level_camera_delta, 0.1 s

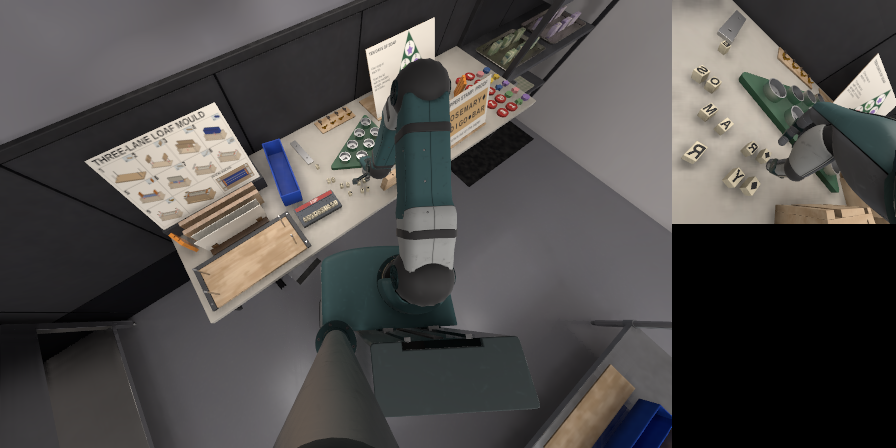R 131 840 572, 11 99 2, -20 0 98, 15, tips 15 26 124, 16 68 126, 7 44 74. Base. Head -3 68. Camera 893, 0 93 37, 100 0 0

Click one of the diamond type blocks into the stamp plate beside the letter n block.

R501507500500500500499t500500500i500500500m499500500
